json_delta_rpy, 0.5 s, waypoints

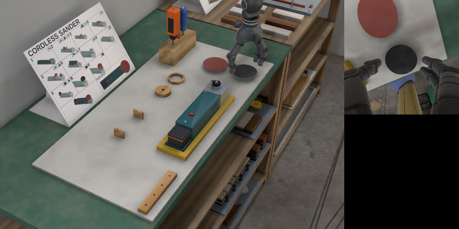R 478 -507 64, 0 0 -100, -76 -65 0, 103, tips 0 -63 177, 15 62 178, -15 61 178. Base. Camera 437 1167 1158, 15 -76 -63, -98 -19 0

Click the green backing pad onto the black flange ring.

{"arm": {"position": {"x": 1.2, "y": 1.0, "z": -26.8}, "thumb": {"thumb_x": 0.0, "thumb_y": 0.7, "thumb_z": -0.7}, "index": {"index_x": 0.0, "index_y": 0.8, "index_z": 0.1}, "middle": {"middle_x": 0.0, "middle_y": 0.2, "middle_z": 0.1}}}
